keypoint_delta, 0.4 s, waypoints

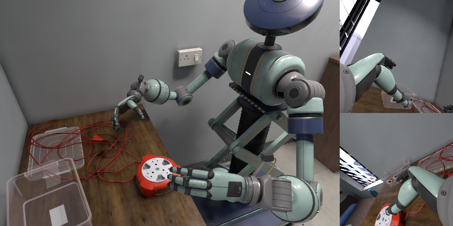R -155 537 724, 41 27 -87, -91 4 -41, 85, tips 15 -3 124, 21 97 126, 4 97 125, -12 98 122. L 46 440 385, -79 27 55, 59 56 58, 96, tips 15 12 123, 21 -106 124, 4 -106 125, -13 -107 122. Camera 708, 0 57 82, 100 -1 0

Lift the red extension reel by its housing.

R531593456516526532519518505t500500500i500500499m500500500r500500500 L497548502524523496512503536i500500500m500500500
